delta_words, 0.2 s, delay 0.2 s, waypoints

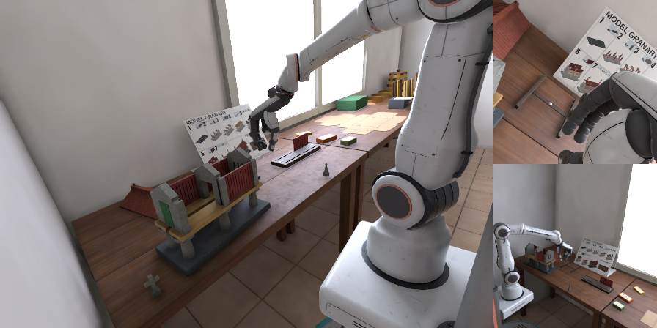R 40 276 836, 0 100 0, -72 0 69, 21, tips 21 45 176, 34 88 178, 9 87 178, -14 57 94, -30 55 85. Base. Camera 1255, -5 38 92, 99 13 0

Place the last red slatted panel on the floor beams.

R down 1 away 2 tipaway 0 open 1t500500500i500501500m500500500r500500500l500500500 B579427501
